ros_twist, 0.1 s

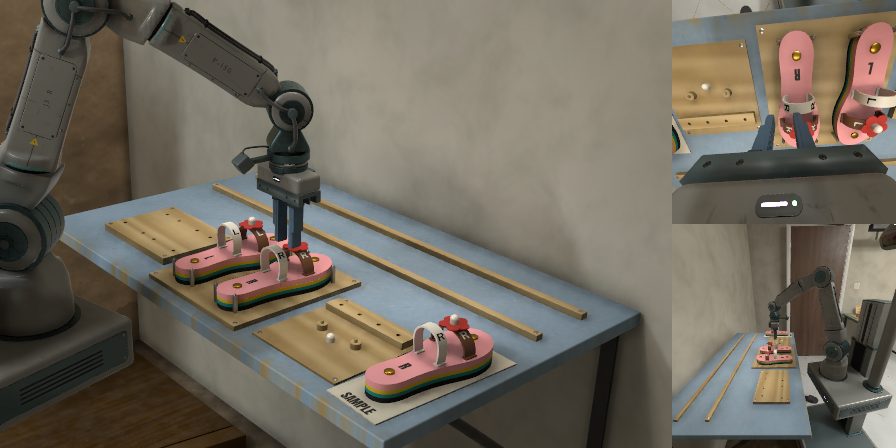R 358 -307 117, 0 0 -100, 21 98 0, 26. Base. Camera -775 -1236 719, 75 55 -37, 60 -80 3

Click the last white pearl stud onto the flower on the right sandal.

twist: {linear: {x: -0.109, y: -0.213, z: -0.026}, angular: {x: 0.00, y: 0.00, z: 0.00}}
gripper: {position: 0.026}
cmd_vel: {linear: {x: 0.000, y: 0.000}, angular: {z: 0.00}}
